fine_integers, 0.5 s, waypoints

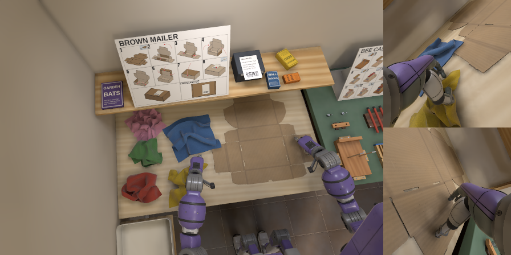R 571 -212 15, 13 -28 -95, 91 42 0, 62, tips 15 -6 124, 15 99 126, 6 44 74, -10 40 66. L 533 350 10, 0 0 -100, -98 22 0, 17, tips 17 -24 106, 17 -70 108, 7 -43 73, -10 -40 66. Base. Camera 351 402 1216, 32 -3 -95, -13 -99 -1
57060,-21166,1548,15461,24079,-2463,6242,1490,-604,12442,1500,9895,12572,628,4380,7435,-994,3993,6638,53267,35043,986,19663,-24498,-8,1712,1703,-2433,10646,1686,-6971,10789,667,-4320,7303,-996,-4028,6559,0,0,0

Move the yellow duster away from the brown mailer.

57066,-21154,1949,15522,24064,-2388,5449,2172,-29,12508,1514,9701,12579,629,4381,7446,-997,3993,6649,53234,34471,4094,19619,-24546,-8,2710,1509,-1730,10646,1587,-7670,10788,665,-4341,7449,-994,-4033,6579,7,3,1
